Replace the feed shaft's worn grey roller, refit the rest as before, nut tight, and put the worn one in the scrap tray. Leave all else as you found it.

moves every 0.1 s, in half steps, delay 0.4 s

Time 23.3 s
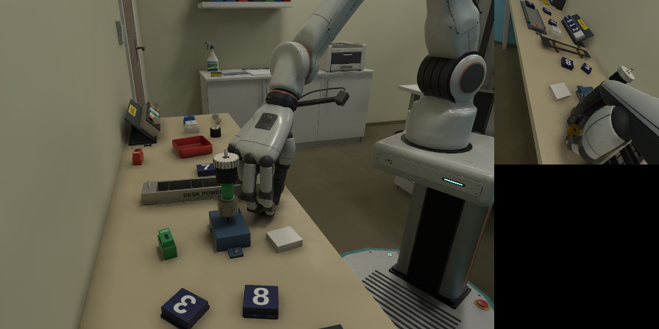C523 R512587400500600500445500417019t521545676i534584678m509587678r486561580l469559572e597451453

R500426500t501486500i500515500m500514500r500498506l501498505
R500408500m500508500l502497505
R500396500t500496500i500504500r500500503l501498504
R498392499
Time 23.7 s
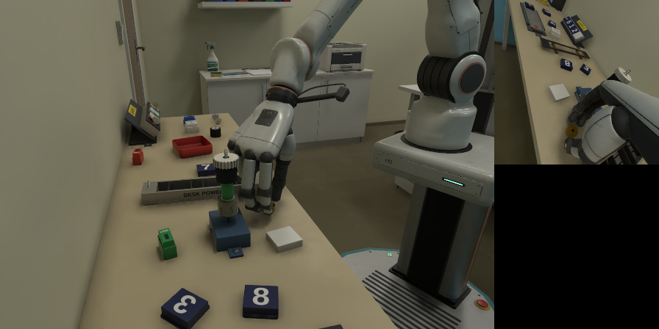C523 R512584400500600500445500417038t521537676i534595678m509597678r486560582l469558574e599450453

R490394492r500500503l500500502
R480396480r500500503l500501502
R463414461r500500503
R448434445r500500503l501501502
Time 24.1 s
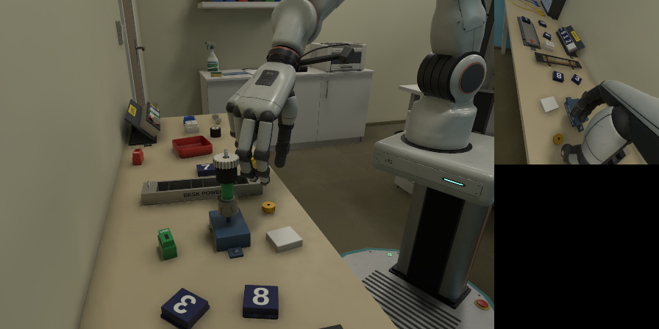C523 R512564400499600500445499417061t522526676i534607678m509607678r486558589l470554581e610447457

R440468438
R437492434
R451516448
R466524464
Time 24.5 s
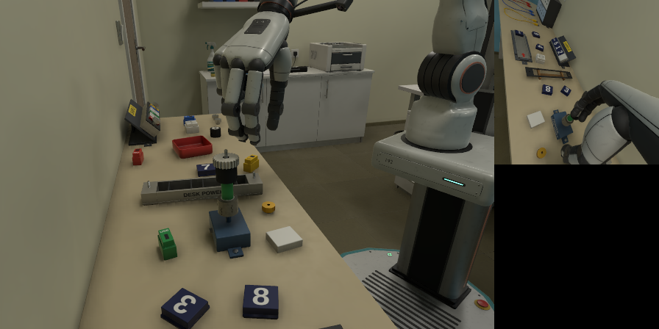C523 R506543394500600500445500417061t521525676i534607678m509607678r486558593l470555584e614446457

R485516484
hold
hold
hold
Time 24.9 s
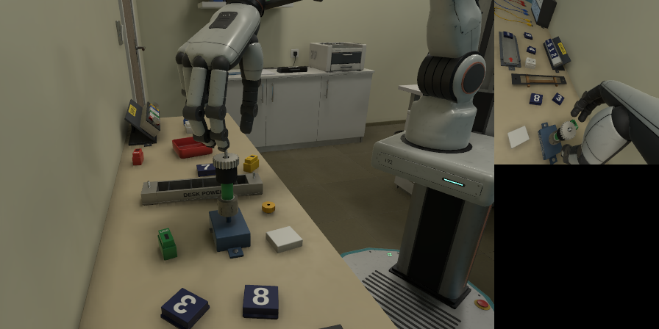C523 R494543381501600501445501416061t521525676i534607678m509608678r486558594l470555585e600450451

R499512502t500503500i500497500m500498500
R499524502t500505500i500495500m500496500
R501526503i500495500m500496500
R502520501t500504500i500495500m500496500
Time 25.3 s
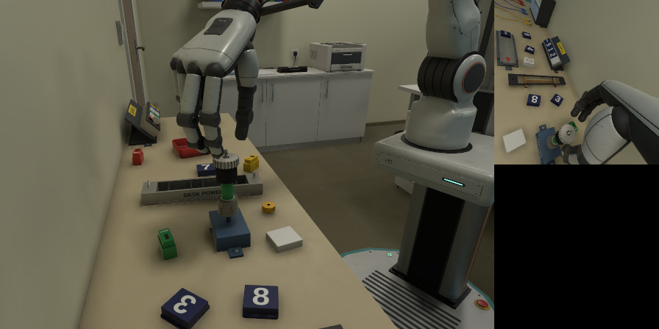C523 R493544380500600500445500417061t521525676i534607678m509608678r486558594l470555585e598451449

R504516501t500503500i500495500m500496500
R502514501t500503500i500495500m500496500
R501506503t500503500i500495500m500496500
Rt500504500i500495500m500496500
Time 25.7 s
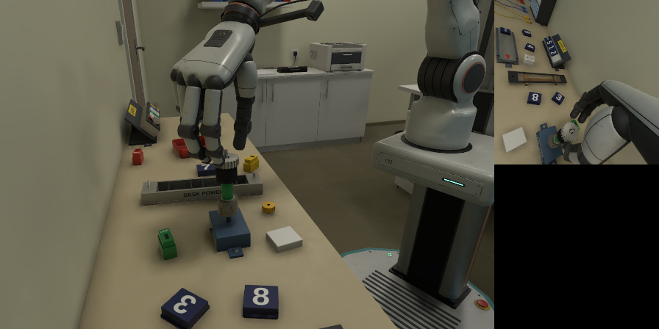C523 R493549380500600500445500417052t522530676i534602678m509604678r486558594l470555585e597451449

Rt500504500i500495500m500496500
Rt499504500i500501500m500496500
Rt499504500i500501500m500501500
Rt500503499i499496499m500499499r500500499
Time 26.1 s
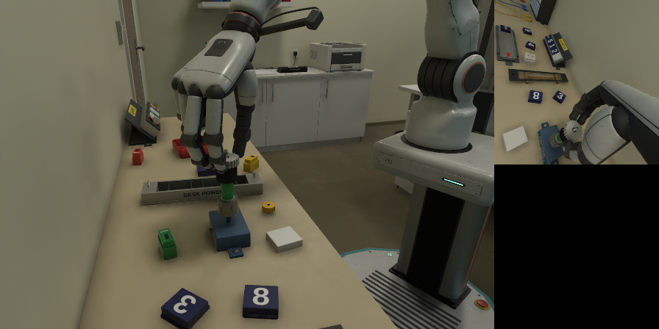C523 R493552380500600500445500417043t522533676i534596678m509598678r486558594l470555585e596452448

Rt501509498i499492498m500495498r500500496l500500497
Rt501510497i499491498m499493498l501500496
R502494501t501510498r500500496
R502490501t501511498r500500496l501501496
R501480503r500500496
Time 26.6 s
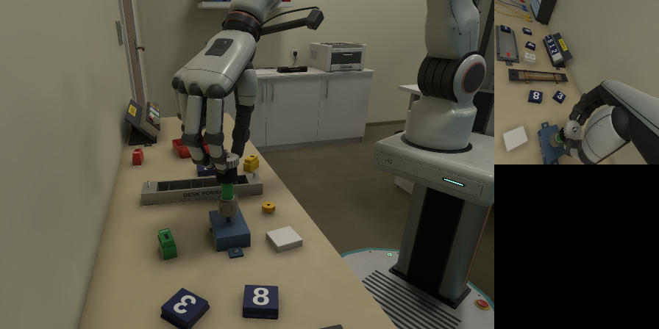C523 R493552380500600500445500417038t521537677i534596678m509597678r486558594l470555585e596452449

R501472503t501512497r500501496l500501497
R501464503r500501496l500501497
R504458499t501513497m500494498r499501496l500501497
R514458490r499501496l500501497
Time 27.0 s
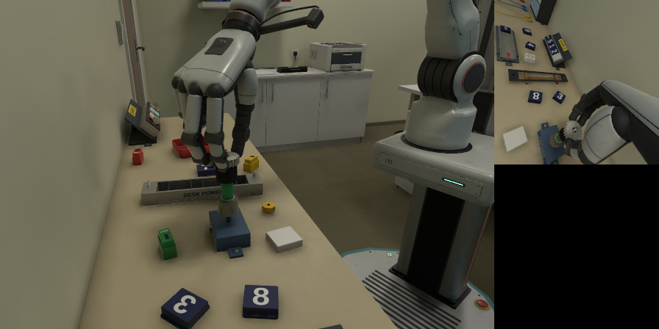C523 R493551380500600500445500417036t521537676i534594678m508595677r486557589l471556580e596452449

R530464477l500501497
R554476458499498502500t501513497m500492498r500502497l500501498
R572488443t501515497i499495499
R583506437497500503500m500491497r500502499l500501499
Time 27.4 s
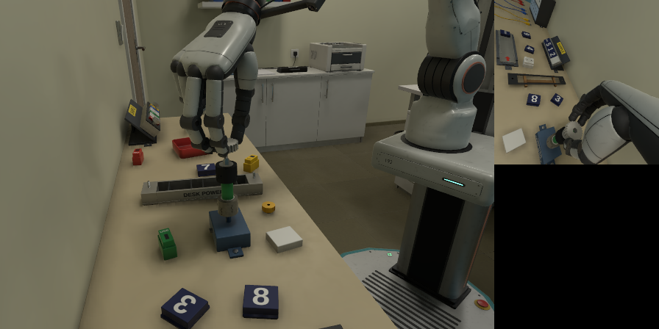C523 R493544380500600500445500417035t522538676i534592678m508596677r486558583l470558575e598451450

R583524435t500516497i499494499m500490497
R574548442t500515496i499493498
R562570452
R541592468
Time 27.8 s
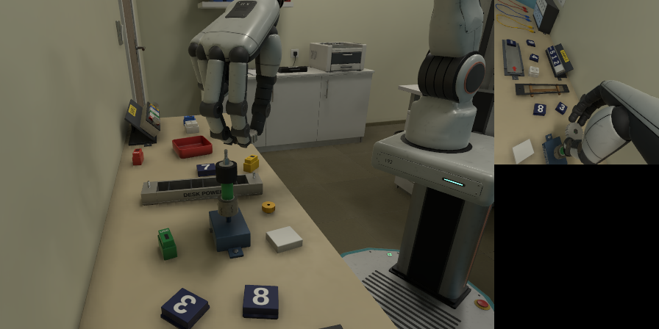C523 R503539371499600500446499416034t522538676i534591678m508596678r486560580l469559573e605448450

R526604482499500497500
R511612493
R502610501501500498500
R499598504501500498500
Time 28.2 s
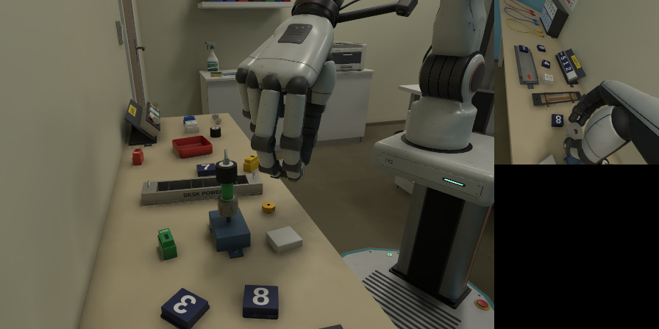C523 R519549358498600499445498416034t522538676i533591678m508596678r486561580l469560572e611447448

R499586504501500498500
R499562504
R499540504
R499518502
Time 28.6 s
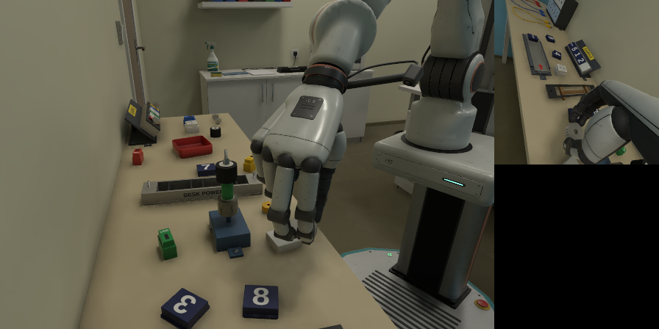C523 R523572355499600500445499416034t522538676i533591677m508596678r486561580l469560572e603451441

hold
hold
R501500503t500512497i500496499m500493497
R501498503t500504499i500499500m500498499
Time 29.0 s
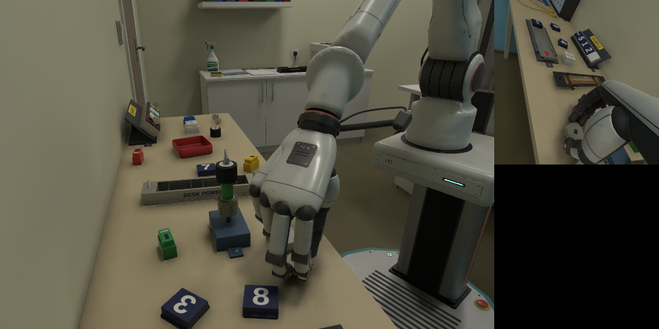C523 R522587355500600501445501416034t522538676i533591677m508596678r486561580l469560572e596455436

Rt500499500i500501500m500501500
Rt500499500m500501500
Rt500498500i500502500m500502500
R500494500t500498500i500503500m500502500
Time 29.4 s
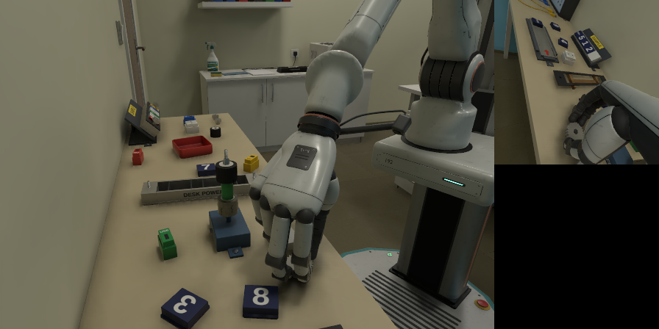C523 R522587356500600500445500416034t522538676i534591677m508596678r486561580l469560572e596455436

R500476500t500494500i500508500m500505500r500499502l500499502
R502450501t500494500i500510500m500505500r500500505
R501424503497500501500r500498505l501497507
R501408503m501501500r500497509l502496506
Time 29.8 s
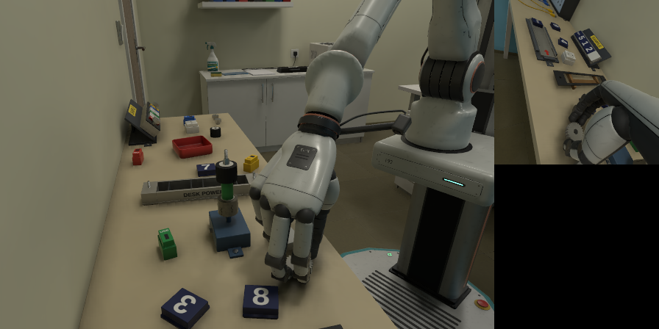C523 R522587356500600500445500416039t522536676i534593678m508598678r486561580l469560572e596455436

R499398504499500502500l501498507
R495394507499500502500r500499507l501500505
R485394518499500502500r500500503
R471404528r500500502l501500502
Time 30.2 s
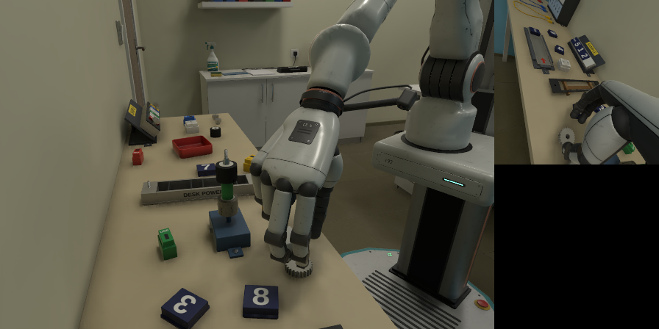C523 R523575355499600499445499416052t522530676i534603678m508603678r486559585l469557577e601452439

R450418544
R435438555l500500501
R424462564503500497500
R421482565504500495500
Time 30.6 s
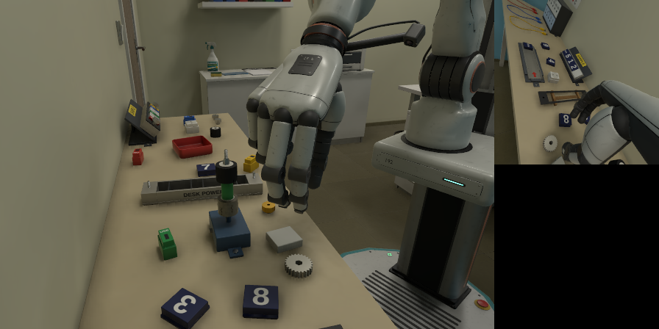C523 R520553357497600498445497416053t522529676i534603678m509603678r486557593l470556583e609448447

R424504564
R432524558
R456538539
R480542520
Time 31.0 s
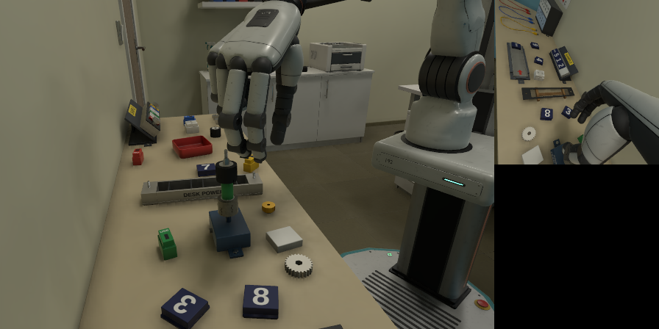C523 R506541369499600499445499416053t522529676i534603678m509603678r486557594l470556584e608448450

R495528507
hold
hold
hold
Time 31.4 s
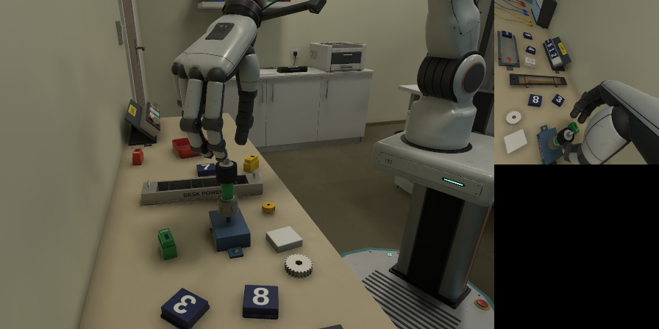C523 R493547380500600499446500416053t522529676i534603678m509603678r486557594l470556585e598451449

R502510501t500502500i500499500m500497500
R502520501t500504500i500496500m500495500
R502522501m500495500
R502518501t500503500i500496500m500495500
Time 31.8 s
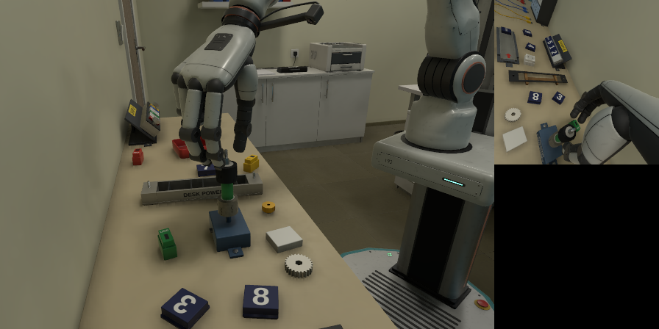C523 R493550380500600500445500416053t522529676i534603678m509603678r486557594l470556585e597452449

R502516501500500500500t500502500i500496500m500495500
R502512501t500503500m500495500
R502506501i500497500m500495500
Rt499503500i500497500m500495500
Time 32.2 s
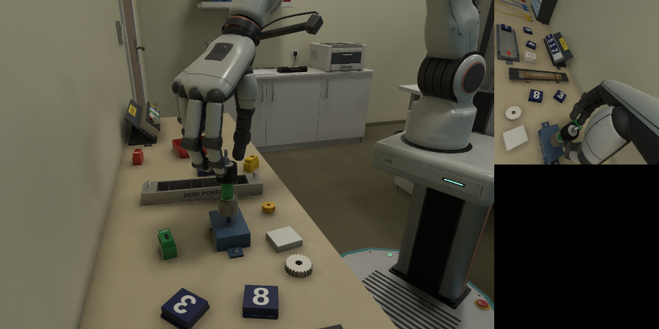C523 R493554380500600500445500416045t522533676i534599678m509598678r486557594l470556585e596452448

Rt499503500i500496500m500495500
Rt500503501m500501500
Rt500503500i500496500
R503498503t500504500i500496500
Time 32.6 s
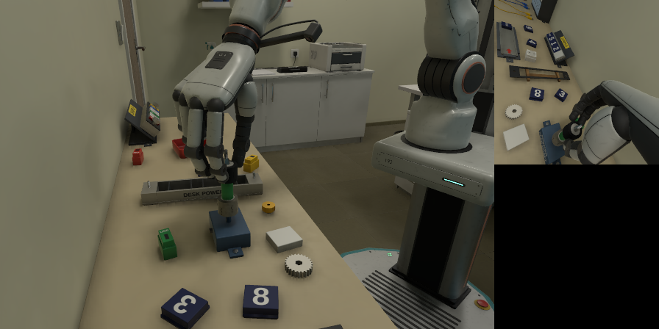C523 R493556380500600500445500416037t522536676i534595678m509592678r486557594l470556585e594453448

R501494503t500505500i500500501
R502490501t501503500i499500500m500497499
R502480501t501508498i499496498m499494498r500500497l500500497
R502470501t501511497i499493498m499492498r500500496l501501496
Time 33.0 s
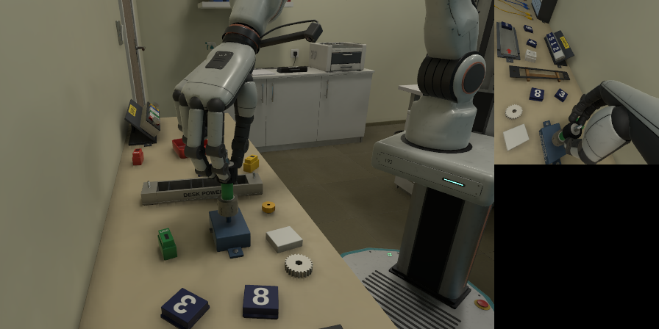C523 R493556380500600500445500416031t521539677i534591678m509592678r486557594l470556585e594453448

R501458503t501509497i499495498m500495498r500500496
R501448503t501510498i499495499m500494498r500500496l501501496
R502442501r500500496
R503442499r500501496l501501497
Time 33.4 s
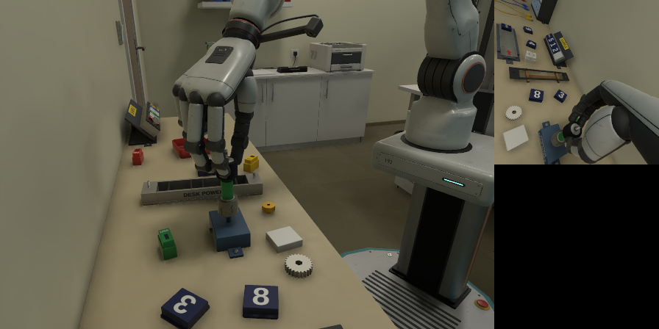C523 R493553380500600500445500416029t521541677i533591678m509591678r486557592l469556583e595452448

R510452491t500510498r500501496l500501497
R523464478500500500500
R542476460496500505500r499501496l500501497
R559486445492500510500
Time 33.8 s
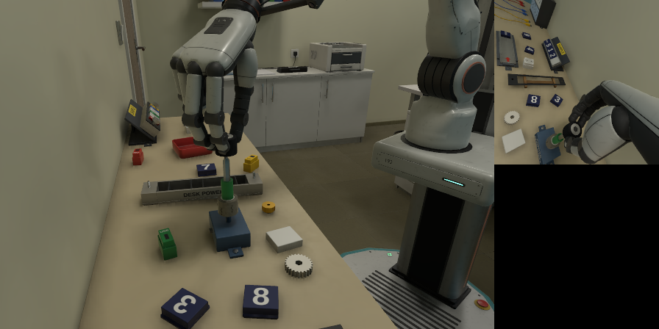C523 R493542380499600500445499416028t522541677i533590678m509590678r486557587l470557578e598451450

R569496434489500513500m500495499r499501497l500501497
R573502429489500513500t500511497r500502498
R570512430490500509500t500512497i500494499m500494498
R568518429490500505500t501514496i499493498m500493497r500502499
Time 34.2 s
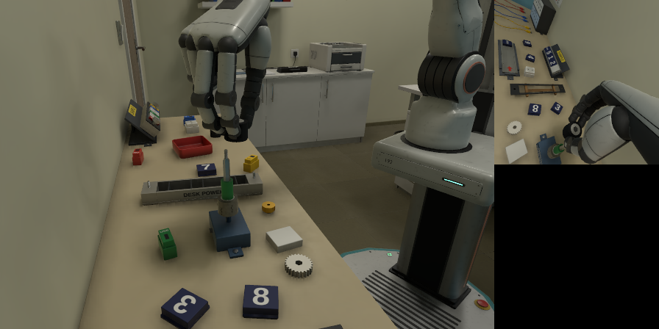C523 R499536373497600498445497416028t521541677i533590678m509590678r486558582l470559574e603449450

R565530432m500492497
R562542435496498499500i499493498
R553558443499498496500
R542574454502500494500
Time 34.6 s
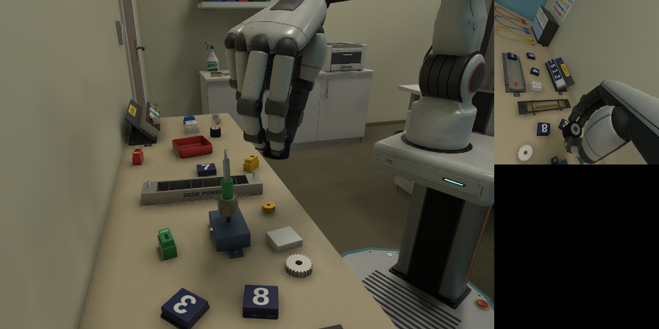C523 R514537357489599491446486417028t521541677i534590678m509591678r486560580l469559572e613447452

R526588469505500491500
R512596485508500490500
R502600494510500489500
R499594497512500490500
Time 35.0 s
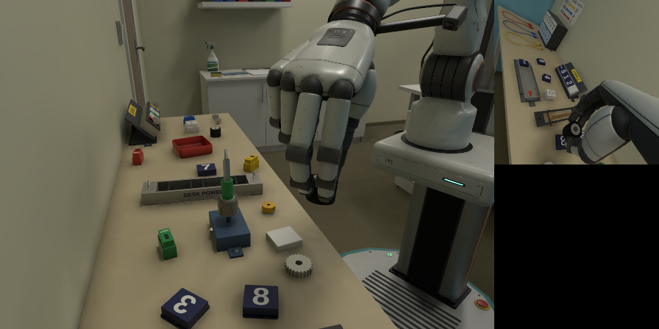C523 R526548343490599490446486417028t521541676i534590678m509590678r486561579l469559572e613447448

R500582500
R501570503503500499500
R501548504500500500500
R499532502
